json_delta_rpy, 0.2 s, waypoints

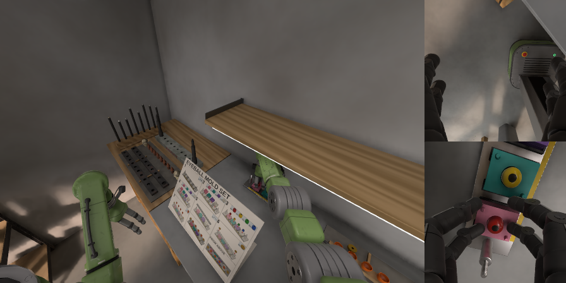R 677 -232 54, -5 -13 -99, -92 40 0, 29, tips 18 -23 146, 18 23 147, -18 23 147, -18 -22 146. L 370 380 136, 0 0 -100, 0 -100 0, 126, tips 18 74 147, 18 -74 147, -18 -74 147, -18 74 147. Base. Camera 121 7 749, 80 6 -59, 7 -100 0

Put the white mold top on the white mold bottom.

{"right": {"position": {"x": 0.6, "y": -0.4, "z": 9.8}, "thumb": {"thumb_x": 0.0, "thumb_y": -0.1, "thumb_z": 0.0}, "index": {"index_x": 0.0, "index_y": 0.1, "index_z": -0.1}, "middle": {"middle_x": 0.0, "middle_y": -0.2, "middle_z": -0.4}, "ring": {"ring_x": 0.0, "ring_y": 0.2, "ring_z": 0.0}}, "left": {"position": {"x": 0.0, "y": 0.1, "z": -0.1}, "rotation": {"roll": 0.1, "pitch": 0.0, "yaw": 0.0}}, "base": {"forward": -0.1, "left": 0.0, "turn_left": 0.0}}
